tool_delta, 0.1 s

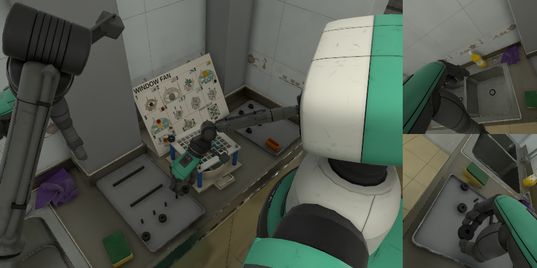R -50 845 629, -2 100 0, -78 -2 -62, 21, tips 15 29 124, 24 66 126, 6 65 125, -10 42 56, -22 42 51. L -229 332 339, 0 100 0, 87 0 -49, 96, tips 15 12 123, 21 -106 124, 4 -106 125, -13 -107 122, -28 -104 102. Base. Camera 1719, 0 69 73, 100 -1 0

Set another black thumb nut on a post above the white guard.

R491474465500500479485t501511498i499494498m500496498r500501500l501500500 L500500500 B500500500
